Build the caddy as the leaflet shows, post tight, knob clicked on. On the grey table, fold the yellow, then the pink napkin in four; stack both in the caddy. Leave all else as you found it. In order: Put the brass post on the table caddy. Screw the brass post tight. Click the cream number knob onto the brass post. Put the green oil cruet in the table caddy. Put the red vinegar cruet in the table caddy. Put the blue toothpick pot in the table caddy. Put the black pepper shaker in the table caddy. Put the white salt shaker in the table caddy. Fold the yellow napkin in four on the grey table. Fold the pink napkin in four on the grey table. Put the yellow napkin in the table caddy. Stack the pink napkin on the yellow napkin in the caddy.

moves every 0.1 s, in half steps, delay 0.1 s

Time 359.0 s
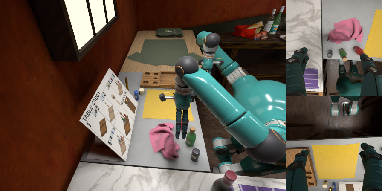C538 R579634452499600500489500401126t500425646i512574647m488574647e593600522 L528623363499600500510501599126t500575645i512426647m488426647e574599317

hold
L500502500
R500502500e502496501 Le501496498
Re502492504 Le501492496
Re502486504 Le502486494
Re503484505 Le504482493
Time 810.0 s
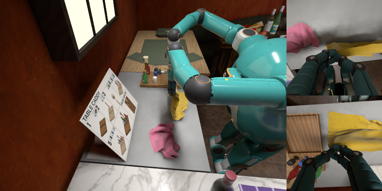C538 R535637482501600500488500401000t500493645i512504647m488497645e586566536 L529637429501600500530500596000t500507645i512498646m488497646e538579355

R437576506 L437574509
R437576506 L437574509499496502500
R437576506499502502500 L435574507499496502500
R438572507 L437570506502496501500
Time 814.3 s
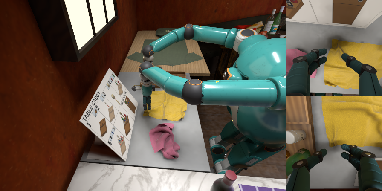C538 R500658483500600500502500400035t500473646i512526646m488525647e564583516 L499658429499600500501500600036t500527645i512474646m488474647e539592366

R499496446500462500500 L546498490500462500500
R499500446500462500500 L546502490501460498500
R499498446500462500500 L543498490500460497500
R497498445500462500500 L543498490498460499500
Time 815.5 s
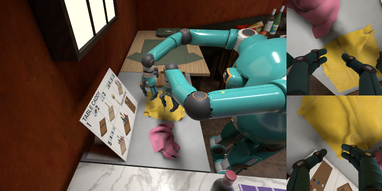C538 R499657449500600500575500434035t500473646i512526646m488526647e555585496 L527657422500600500426500567036t500527645i512474646m488474647e538592350

R499498446499462502500 L546500490498462499500
R499498446500462500500 L545500488498462499500
R499498446500464500500 L543498490500462500500
R499498449500464500500 L542498491500462500500
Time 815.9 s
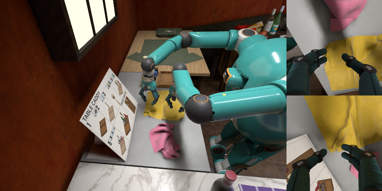C538 R499657437500600500591500458035t500473646i512526646m488526647e553586487 L537657420500600500410500543036t500527645i512474646m488474647e539592347

R500500457499470502500 L535500493498468499500
R499500470499478502500 L527500494498478499500
R499500483500488500500 L515500497500488500500
R500500494
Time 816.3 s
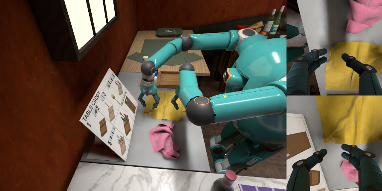C538 R498656428500600500598500480035t500473646i512526646m488526647e552587478 L545656419500600500402500520036t500527645i512474646m488474647e539593345

Re500492500
hold
hold
R498518506498506499500t500501500i500499500m500499500 L495518503500504497500t500498500i500501500m500501500
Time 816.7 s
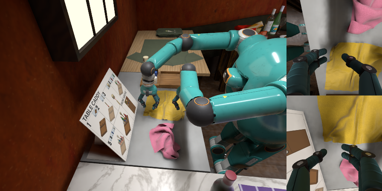C538 R498656427500600500598500481035t500473646i512526646m488526647e552586478 L545656419499600500402500519036t500527645i512474646m488474647e539593345

R494540510500510497500t500504499i500498500m500498500 L489538506500508494500t500497499i500503499m500503499
R493560515498514496500t500501500i500500501m500499500 L486556507500512494500t500499500i500501500m500501500
R491566516498514496500i500499500 L483564507498512496500t500495499i500504499m500504499
R495562512500510497500 L490560505500508497500t500500501i500500501m500500501
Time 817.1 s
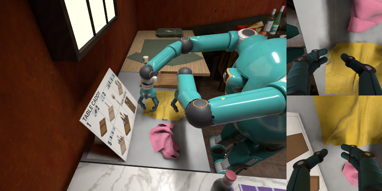C538 R497664429502600499597498474032t500475645i512525647m488524647e552591478 L543663420503600499403503524033t500525645i512476646m488476646e539597346

R499548504 L496546502
R500526500 L500526500
Lt500501500m500499500
hold
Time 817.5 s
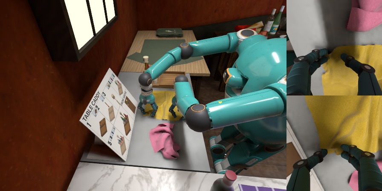C538 R497674431503600499595497470033t500475646i512524647m488524647e553598475 L542674420504600499404504528032t500525646i512476647m488476647e540603348

hold
R499502502 L500502500
R499504502 L500504500
R500506500 L500508500
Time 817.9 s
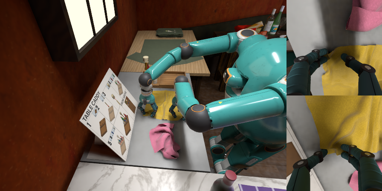C538 R497674431503600499595497470032t500475646i512524647m488524647e553598475 L542674420504600499404504528033t500525646i512476647m488475647e540603348

L500508500
Rt500499500 L501510498
R502508501
Rt500504500i500495500m500495500 L501508498t500497501i500506500m500506500
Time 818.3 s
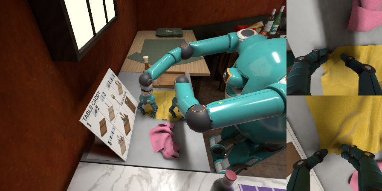C538 R497674431502600499595498470032t500475645i512524647m488524647e553598475 L542674420503600499404503528032t500524645i512476647m488475647e540604348

hold
Ri500495500m500495500 Lt500497501i500506500m500506500
Rt500503501i500495500m500495500 L501506498t500496501i500506500m500506500
R501504498t500503501i500495500m500495500 Li500506500m500506500
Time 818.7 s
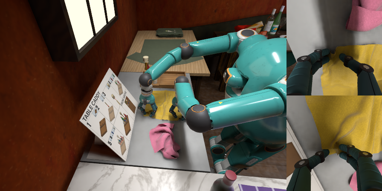C538 R497674431502600499595498470023t500480645i512519647m488519647e553598475 L542674420503600499404503528022t500520645i512482647m488481647e540604348

Rt500503501i500495500m500495500 Lt500496501i500506500m500506500
Rt500503501i500495500m500495500 Lt500496501i500506500m500506500
R503506500t500504501i500495500m500495500 Lt500496501i500506500m500506500
Rt500504501i500495500m500495500 Lt500496500i500506499m500506499
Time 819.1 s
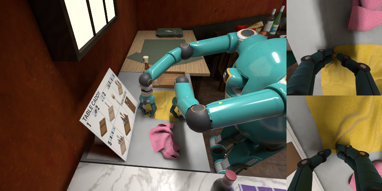C538 R497674431502600499595498470011t500485645i512513647m488513647e553598475 L542674420503600499404503528007t500513645i512489647m488489647e540604348

R502506501t500504500i500495500m500495500 Lt500496500i500506499m500506499
Rt500504500i500494500m500495500 Lt500496501i500506500m500506500
Rt500504501i500494500m500495500 Li500505500m500505500
Rt500504501i500494500m500495500 Lt500501500i500506500m500506500
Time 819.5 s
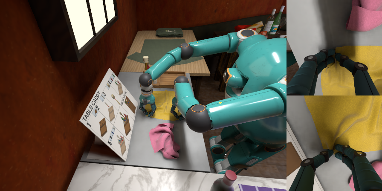C538 R497674431503600499595497470000t500491645i512509647m488508647e553598475 L542674420503600499404503528000t500510646i512495647m488493648e540604348

Rt500504500i500499499m500494499 Lt500496498i500504498m500505498
R499508502t500505500m500494500 Lt500490496i500508496m500509496
Rt500501499i500496498m500498499 Lt500483493i500511494m500512494
Rt500506497i500491497m500494497 Lt500482492i500512494m500513493
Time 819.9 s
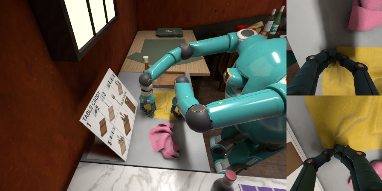C538 R497674431503600499595497470000t500493646i512509647m488506648e553598475 L542674420503600499404503528000t500511646i512497647m488495647e540604348

R500506500t500512494i500487496m500489495 L501508498
Rt500516492i500485494m500487493
R499506502
hold
Rt500514493m500489495
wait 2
R499486510500506500500 L500488497500506500500
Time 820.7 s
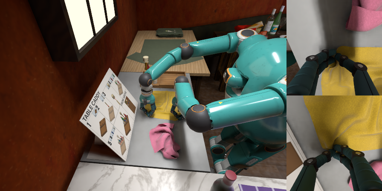C538 R497674431503600499595497470000t500495645i512506647m488503646e553598475 L542674420503600499404503528000t500510645i512497647m488496647e540604348

R500464521500512500500 L497464497500514500500
R500430534500518500500 L492430501502522504500m500512494
R503410539498524499500 L490410499503528505500
R505402546498530499500e505440555 L486402501503532505500
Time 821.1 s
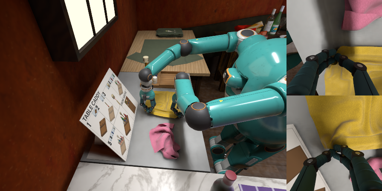C538 R497666435503600499593497462000t500494645i512506647m488503646e552593482 L541666420502600500407502537000t500509645i512497647m488496646e539599347

R506406548500532497500e509440553 L483406501502534504500
R509412548500532497500e512448550 L482412503500536503500
R512422547500532497500e516456548 L480420504502538501500
R513424549501534498500 L476422506502538501500
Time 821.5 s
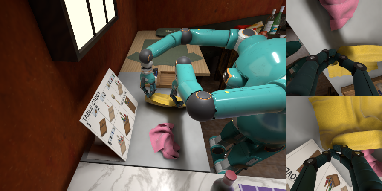C538 R499646445503600497581496442000t500494645i512505647m488503646e554581494 L537646420498600501419498559000t500508645i512497647m488496646e538587345

R516430548501534498500 L473430506500538500500
R516434548500534500500 L472434508500540500500
R516434548500534500500 L472432508500540500500
R516434546501534498500 L472434508500540500500
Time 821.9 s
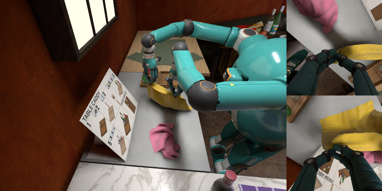C538 R502630455502600497564496423000t500494645i512505647m488503646e559572504 L532630422498600503440497580000t500508645i512497647m488497646e539578347

R517438544500536497500 L472438510500540500500
R519446543501536498500e526462531 L470446513500540500500
R520452541501534498500e526468531 L468452515500538500500
R521458537501534498500e526478531 L469460518501538498500
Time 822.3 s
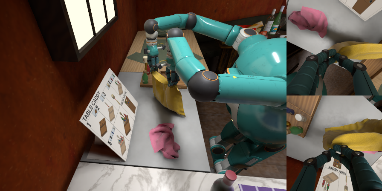C538 R506616465501600496541496409000t500495645i512505647m488502646e565565512 L526616424499600503466497594000t500508645i512497647m488497646e539572351

R522464535500536500500e526480531 L466466521500540500500
R524462534500536500500 L465464522502540501500
R524466534500534497500 L465466522502540501500e508468536
R522468532501534498500 L466470521500538500500e511462536
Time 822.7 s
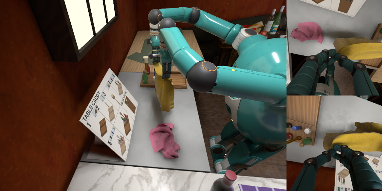C538 R511608473500600496516496401000t500495645i512505647m488502646e571560519 L518607428500600503495497600000t500508645i512497647m488497646e540568358

R522468530500532500500 L466468521502536501500
R519478524500526497500 L474476517502530501500
R511482518501518498500 L481482513502520501500
R506490508500510500500 L490492505500510500500
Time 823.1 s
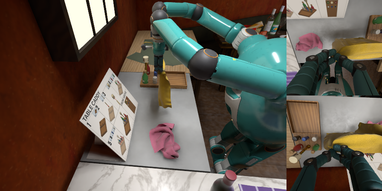C538 R516601479500600496492496400000t500495645i512505647m488502646e576557523 L512601433501600503521497598000t500508645i512497647m488497646e542562366

hold
R500502500 L500500500
hold
hold
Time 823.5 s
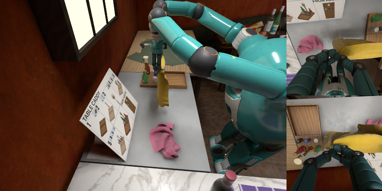C538 R516600480499600496488496401000t500495645i512505647m488502646e577556524 L511600433502600503525497597000t500508645i512497647m488497646e542561368

hold
hold
hold
hold
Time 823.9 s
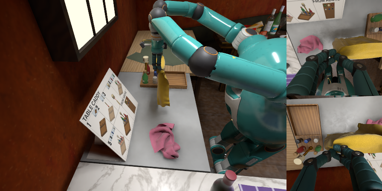C538 R516600480500600496488496401000t500495645i512505647m488502646e577556524 L511600433501600503525497597000t500508645i512497647m488497646e542561368

R500500503 L500500497
R500500506 L498500493
R501500511 L498500490
R502500513 L499500489
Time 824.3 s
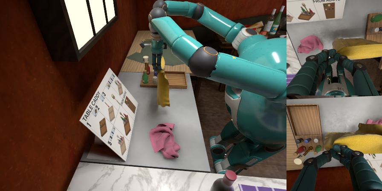C538 R516600481500600496488496401000t500496645i512501645m488503646e577556524 L510600433501600503525497597000t500508645i512497647m488497646e542561367

R502500513 L499500489
R501500511 L498500487
R501500511 L498500487
R501500511t500505497i500496498m500499499 L499500489
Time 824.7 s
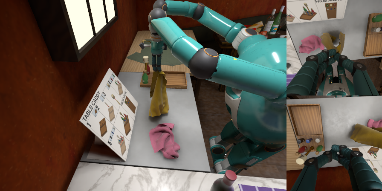C538 R517600484500600496488496401000t500498644i512502645m488498644e579556526 L510600430501600503525497597000t500508645i512497647m488497646e542562364

R501500508 L499500492
R500500506t500506497i500495498m500498499
Rt500505498i500495498m500498499
Rt500499500i500499500m500503501
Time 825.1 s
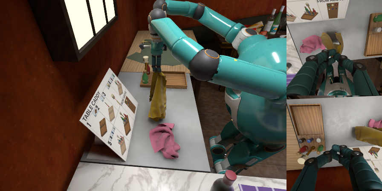C538 R517600485500600496488496401000t500498644i512503645m488499645e579557527 L510600428501600503525497597000t500508645i512497647m488497646e541562363

Rt500497501i500501501m500504502
Rm500504501
Rt500498500
Rt500498500m500504501
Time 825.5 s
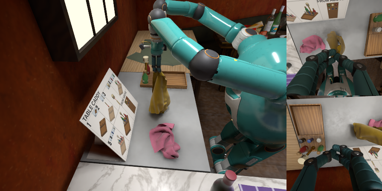C538 R517600485500600496488496401000t500497644i512503646m488500645e579557527 L510600428501600503525497597000t500508645i512497647m488497646e541562363

Rt500498500
hold
Rt500498500
Rm500505502
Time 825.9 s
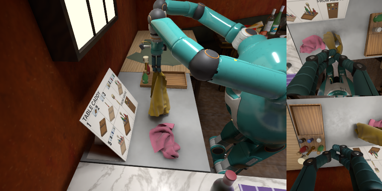C538 R517600485500600496488496401000t500496643i512503646m488500645e579557527 L510600428501600503525497597000t500508645i512497647m488497646e541562363

Rt500497501
Rt500497501
hold
Rt500497500m500506502
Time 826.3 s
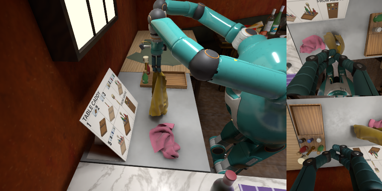C538 R517600485500600496488496401000t500496643i512503646m488500645e579557527 L510600428501600503525497597000t500508645i512497647m488497646e541562363

hold
Rt500497500
Rt500496501m500507502
Rt500498500m500504501
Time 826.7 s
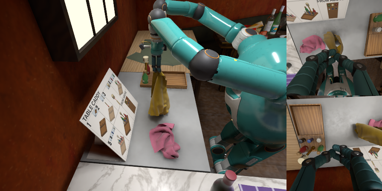C538 R517600485500600496488496401000t500494643i512503646m488503645e579557527 L510600428501600503525497597000t500508645i512497647m488497646e541562363

Rt500502499i500497498m500498499
Rt500509496i500493496m500492497
Rt500512494i500490495m500489495
Rt500507497i500494497m500494497
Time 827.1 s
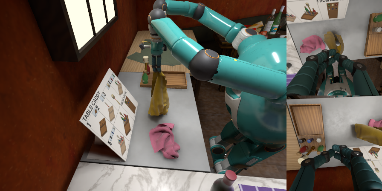C538 R517600485500600496488496401000t500494642i512502645m488504645e579557527 L510600428501600503525497597000t500508645i512497647m488497646e541562363

Rt500499501i500499500m500500501
Rt500497502i500501501m500502501
hold
hold
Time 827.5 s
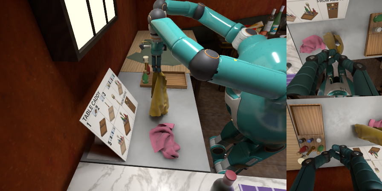C538 R517600485500600496488496401000t500494643i512503646m488504646e579557527 L510600428501600503525497597000t500508645i512497647m488497646e541562363

hold
Rt500500501m500499500
Rt500501500
hold
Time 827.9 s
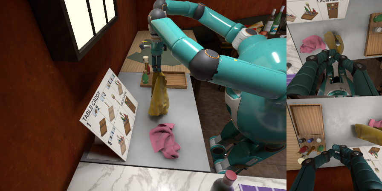C538 R517600485500600496488496401000t500494643i512503646m488504646e579557527 L510600428501600503525497597000t500508645i512497647m488497646e541562363

hold
Ri500499499
hold
Ri500498499m500498499
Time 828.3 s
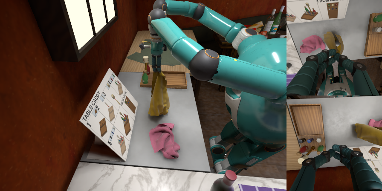C538 R517600485500600496488496401000t500494643i512503646m488504646e579557527 L510600428501600503525497597000t500508645i512497647m488497646e541562363

hold
hold
Rt500501500m500498500
hold
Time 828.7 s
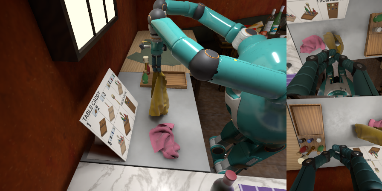C538 R517600485500600496488496401000t500494643i512503646m488504646e579557527 L510600428501600503525497597000t500508645i512497647m488497646e541562363

hold
Rm500498499
hold
R501502498500498500500t500501500i500499500 L501496498500502500500
R504504498497494503500t500494501i500506500m500505500 L507478498499508502500e508476499
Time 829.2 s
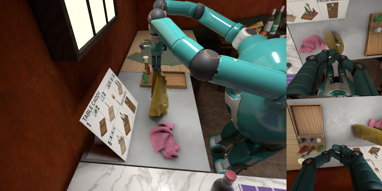C538 R517600485500600496488496401000t500494644i512503646m488503646e579557527 L510600428502600503525497597000t500508645i512497647m488497646e541562363

R508508497492486506500t500484502i500516501m500515501 L513456498499516502500e516454500
R514514493488478508500t500478501i500521500m500521500 L520428496497524503500e524432505
R518522492484472510500i500517500m500518500 L524416494496532502500e529430509
R518520492482468511500i500510500 L524418494497536503500e532432506
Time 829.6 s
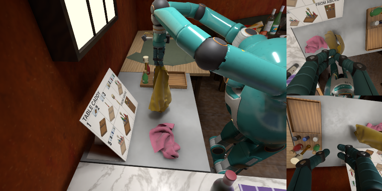C538 R519603484496599489501489401025t500477645i512519646m488519646e582558530 L513588427500600501539499592000t500508645i512497647m488497646e544553363

R518522492481468510500t500498500 L521440494499536502500e526446507
R516522490481468510500 L515464497500536500500e516470503
R516522490481468513500 L513484498498538499500
R516524490481468513500 L510496498498538499500
